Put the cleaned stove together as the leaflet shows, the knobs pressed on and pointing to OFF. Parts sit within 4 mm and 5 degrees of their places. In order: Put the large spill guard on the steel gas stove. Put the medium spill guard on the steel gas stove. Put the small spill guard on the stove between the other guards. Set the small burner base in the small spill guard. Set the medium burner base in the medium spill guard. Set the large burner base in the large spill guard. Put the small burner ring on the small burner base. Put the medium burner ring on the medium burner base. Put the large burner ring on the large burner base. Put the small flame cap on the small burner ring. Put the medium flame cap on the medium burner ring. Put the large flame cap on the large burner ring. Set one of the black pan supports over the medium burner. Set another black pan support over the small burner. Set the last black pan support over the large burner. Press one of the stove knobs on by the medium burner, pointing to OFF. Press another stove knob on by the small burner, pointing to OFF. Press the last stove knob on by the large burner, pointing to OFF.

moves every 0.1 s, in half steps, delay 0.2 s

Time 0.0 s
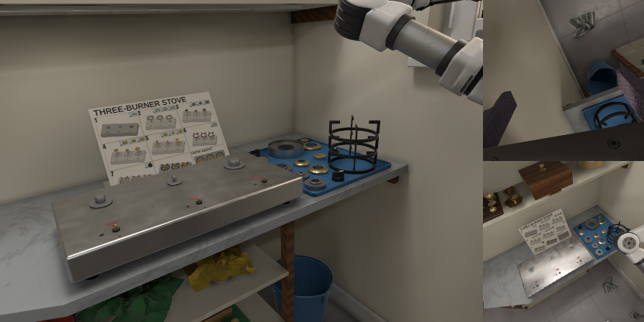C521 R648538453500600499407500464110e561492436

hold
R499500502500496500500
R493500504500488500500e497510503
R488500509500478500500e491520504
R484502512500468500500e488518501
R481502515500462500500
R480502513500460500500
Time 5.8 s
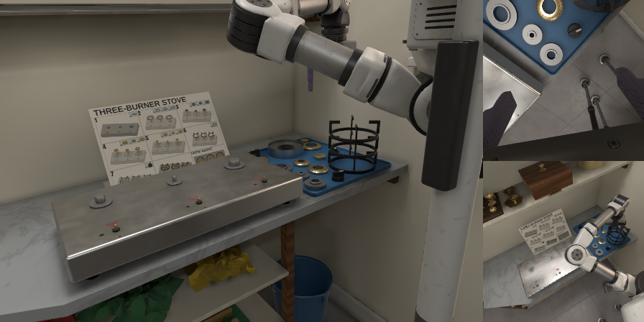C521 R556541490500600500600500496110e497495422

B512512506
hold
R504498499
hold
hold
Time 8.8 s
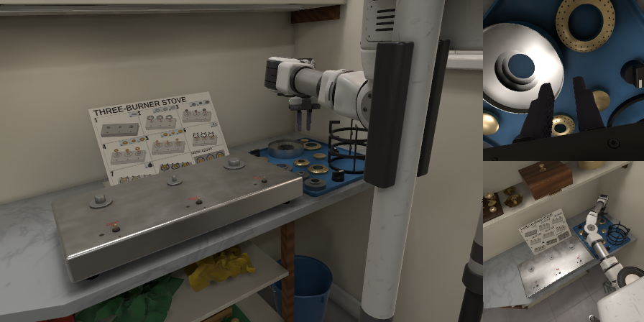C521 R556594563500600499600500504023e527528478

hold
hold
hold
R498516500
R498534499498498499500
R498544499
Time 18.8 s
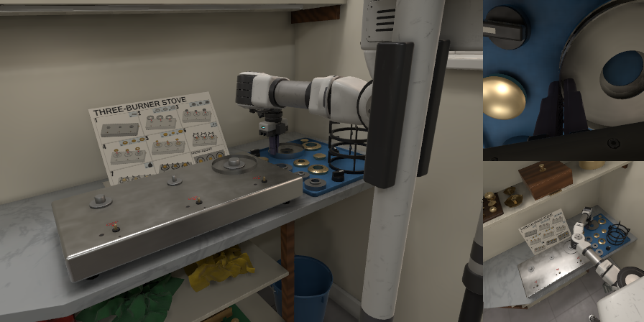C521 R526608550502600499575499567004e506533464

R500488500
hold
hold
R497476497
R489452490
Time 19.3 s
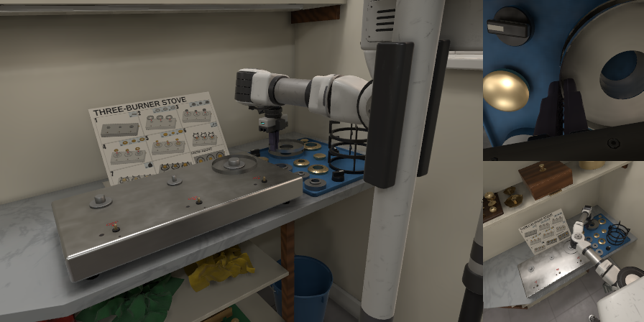C521 R526605550502600499575499567004e506531463

R471430474
R450428454
R434438435e444466435
R423452425e442474425
R418468420e442486417
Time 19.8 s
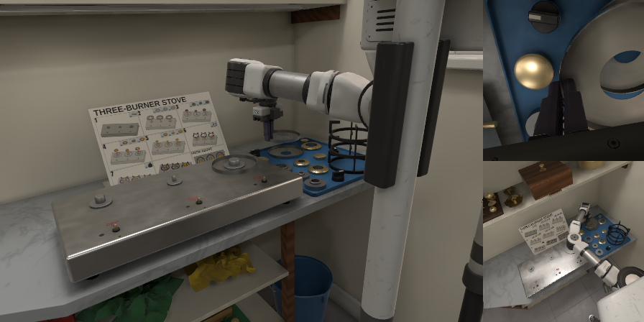C521 R518590542502600500575499567004e497523454

R415478417e448484416
R415486417e453486414
R413488418e460488415
R415488417e464492416
R415488417e469492413
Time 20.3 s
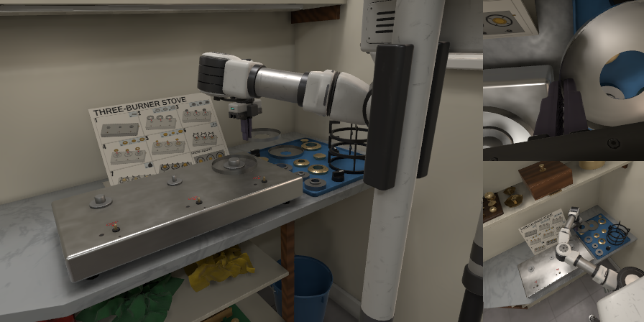C521 R497584522502600500575499567004e484519433

R415488417e475494418
R415490417
R415490417
R415488417
R415488417
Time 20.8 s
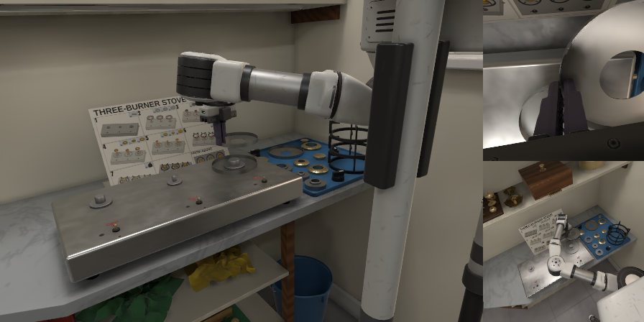C521 R478582503502600500575498567004e479518415

R413488418
R413490418
R413488418
R416488419
R416488419
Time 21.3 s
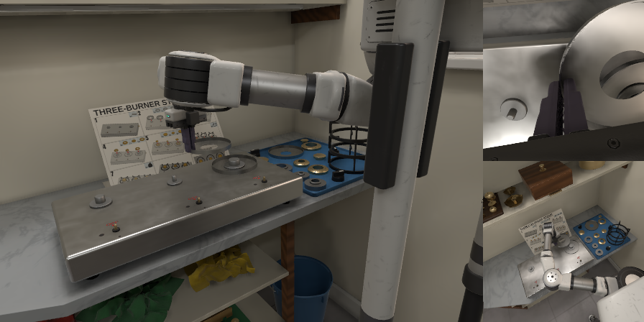C521 R454579481502600500575498566004e477517394

R416488419
R415488417
R415488417
R415490417
R415490417
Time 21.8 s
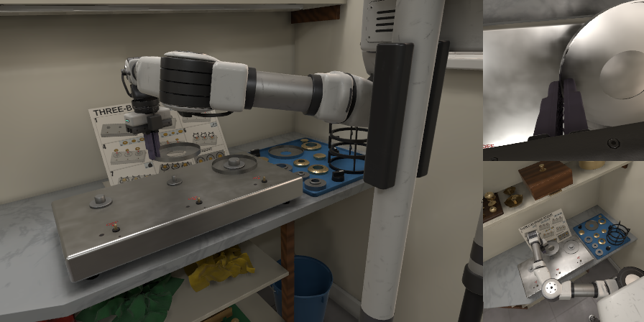C521 R432576460502600501575498567004e478516383

R415490417
R416492419
R416496419
R416506419
R418520420
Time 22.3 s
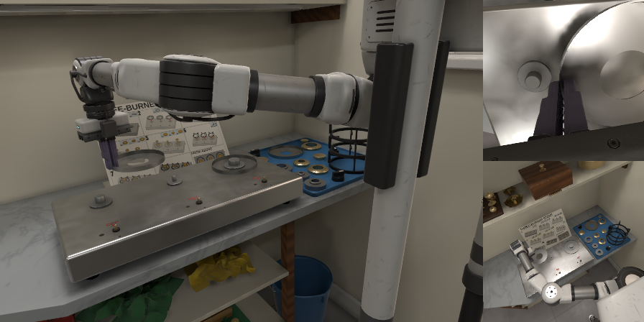C521 R411574440502600501575498567004e478518381

R429546434
R445566449
R469570472
R487556489
R498532500500498500500
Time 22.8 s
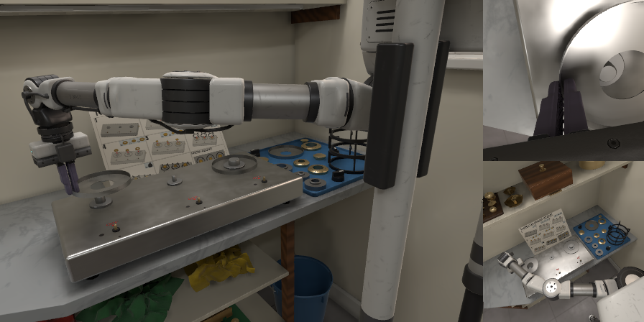C521 R395586425502600501574498567004e476526387

R500512502
R500502502500500500500
hold
hold
R501500498
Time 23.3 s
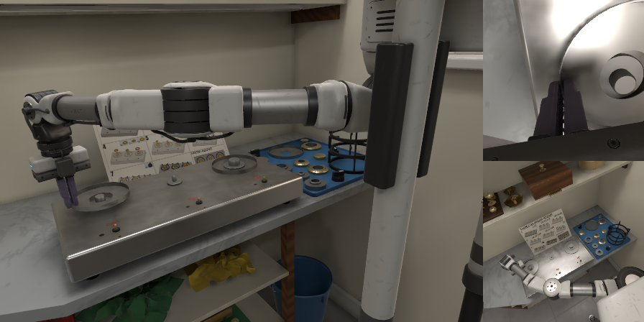C521 R395590425502600500574499567004e476528388

R501500494
R500502492
R501504494
R501508496
R500510498
R500512498
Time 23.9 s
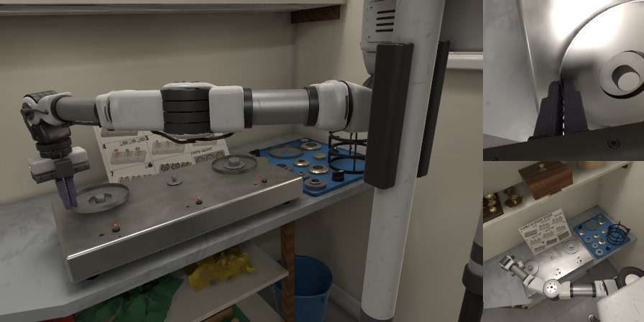C521 R395590424502600500574498567004e476528386

R500512500
R500510500500500500513
hold
hold
hold
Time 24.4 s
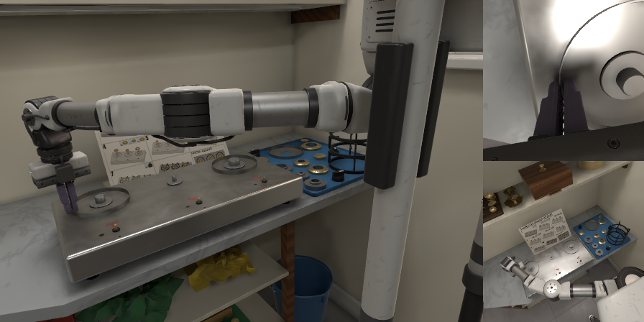C521 R395593423502600500574498567004e476529386

hold
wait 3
R500476500
R505452503
R524432523
R545436545500502500505
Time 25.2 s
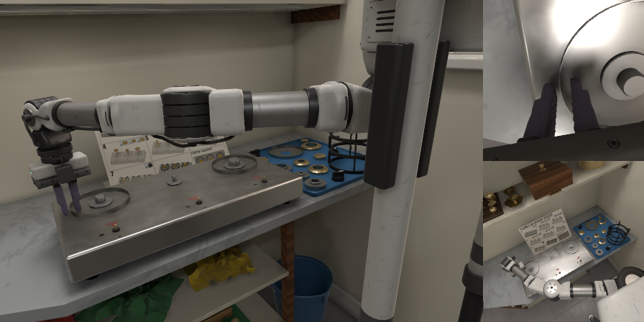C521 R395590423502600500574498567017e477527386

R567454567500504500500
R578480578
R583498585500504498500
R584506587
R585508585502504500500
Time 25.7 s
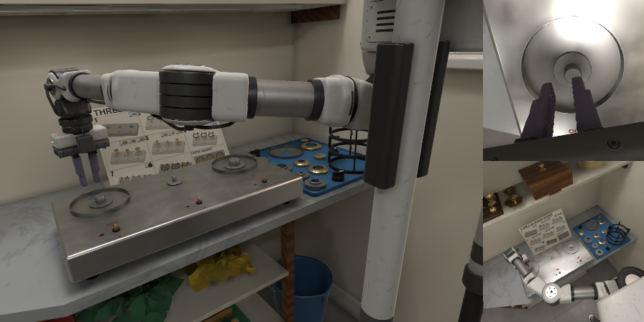C521 R409579437501600500576499565022e478520380

R585508585502504500500
R585508585e496504517
R586508587500502498500
R583510585500504498500
R583508585500504500500
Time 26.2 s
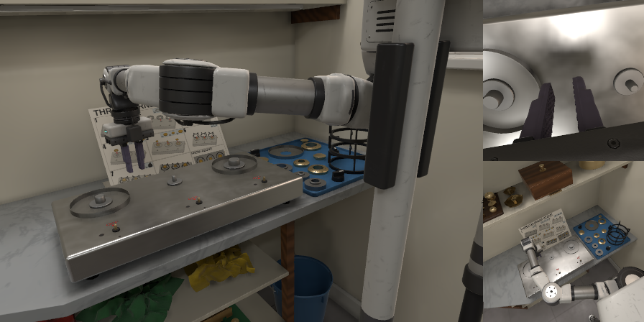C521 R428581456501600500577499563022e478519381

R583508585500504500500
R585506585
R583508585502504500500
R583508585
R583508585500504500500
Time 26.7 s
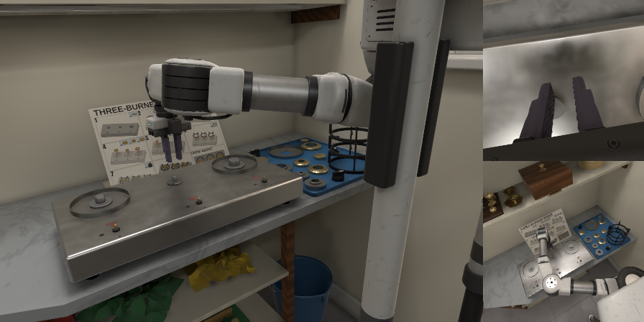C521 R452583479502600500579499561022e477519395

R586508587
R586508587500504500500
R585508585
R583508585502504500500
R583508585
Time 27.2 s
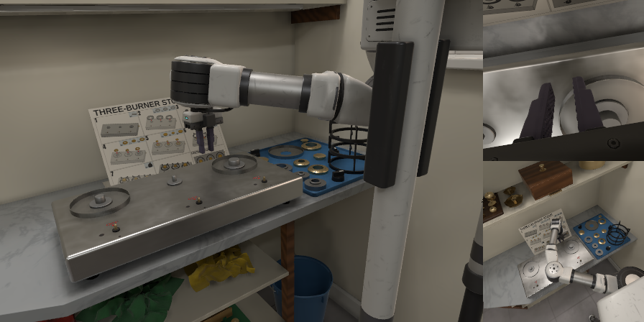C521 R473585501501600499581499559022e478519413

R583508585500504500500
R583506585500504500500
R585508585500504500500
R585508585
R585512585502504500500
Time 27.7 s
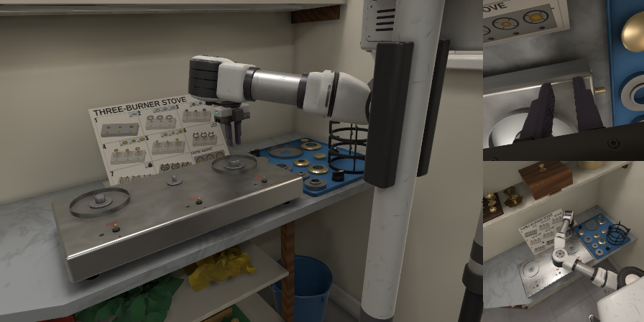C521 R492587520502600499583499556022e483520431

R583514585502504500500
R581524584
R579534582500502500500
R570554570
R556570555500504500500
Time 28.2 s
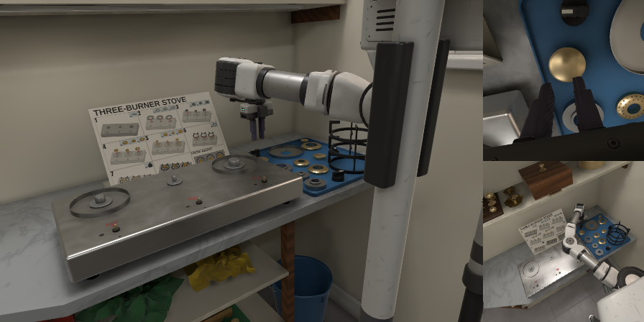C521 R515591543502600499584499554022e500525457

R532570532
R514556515
R501532504
hold
hold
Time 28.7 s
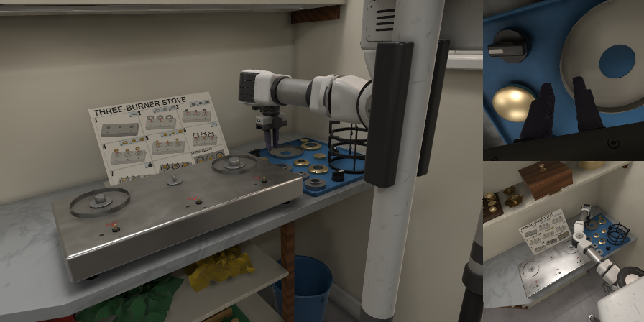C521 R525606552502600498585499553022e508533466

hold
R500512500502498501500
R502524500
R501530498
R500524500
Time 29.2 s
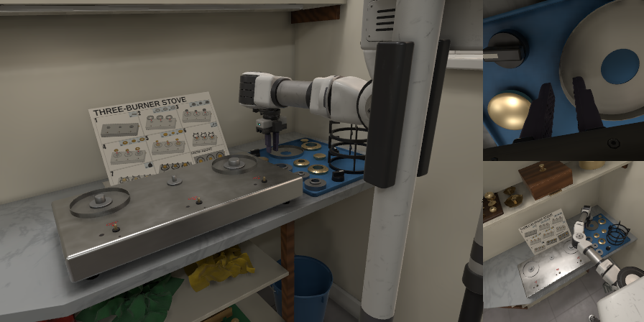C521 R525609552501600500585499553022e508534465

R500514500
hold
hold
R500502500500500500478
hold
hold
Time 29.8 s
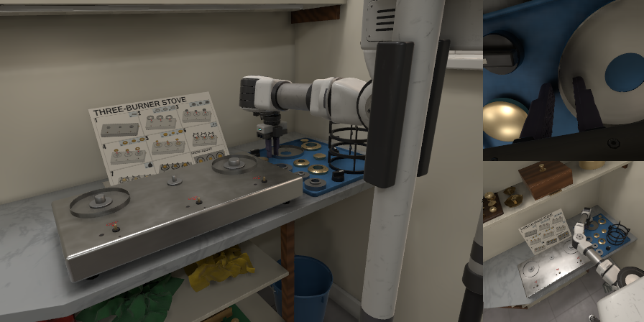C521 R525612552501600500585499553022e508536465

hold
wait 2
R500500500
R500492500
R500484500
R500478500
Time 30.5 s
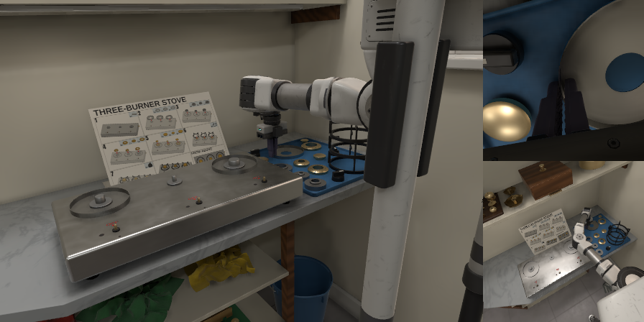C521 R525612552501600500585499553006e508536465

R500480500
R498488500
hold
hold
hold
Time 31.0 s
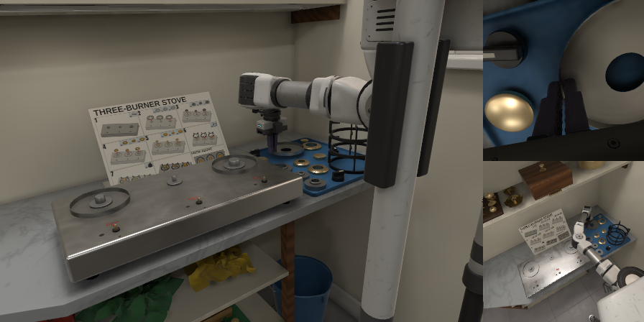C521 R525608552501600500585499553006e508534465

R497476497
R491452490
R475428471
R455424449e449462450
R439432430e437466431
R430448420
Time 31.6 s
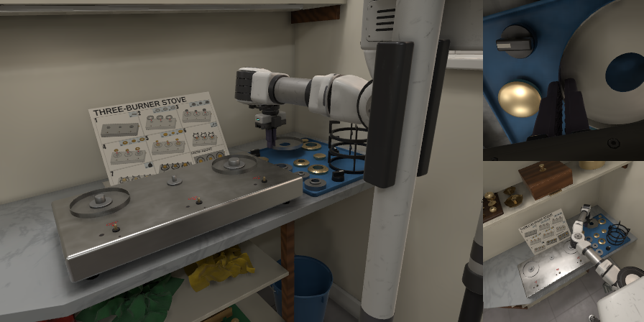C521 R521598549501600500585499553006e501527459

R424460413
R421472409
R420478410
R421482409
R421482409
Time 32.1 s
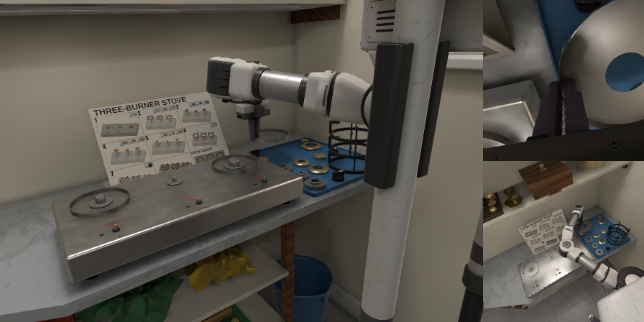C521 R503587528501600500585499553006e486521437

R421482409
R421482409
R421482409
R421482409
R421482409498502499500
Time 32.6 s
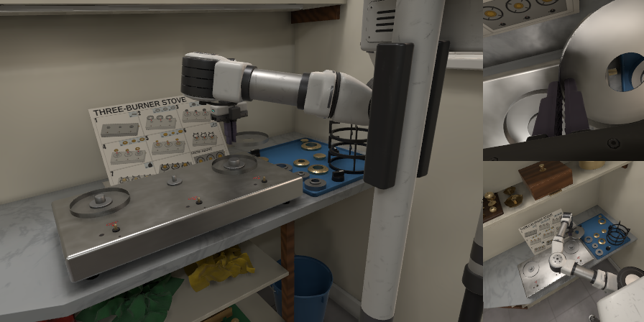C521 R484582506501600501585499553006e479518413

R421482409
R422482411
R420482412
R420482410
R421484409e506504429
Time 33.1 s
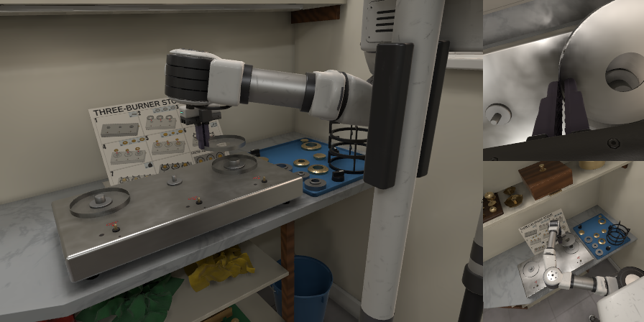C521 R464578484502600500585498552006e477515393

R421488409
R422498411
R422512411
R433538423
R447562440
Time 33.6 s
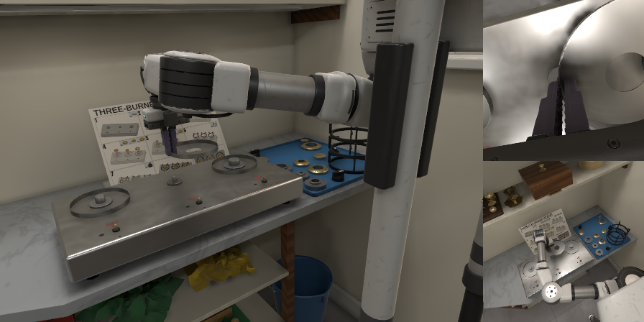C521 R444575461502600500585498552006e479517377

R470568468
R489556486
R500530498
hold
R500500502
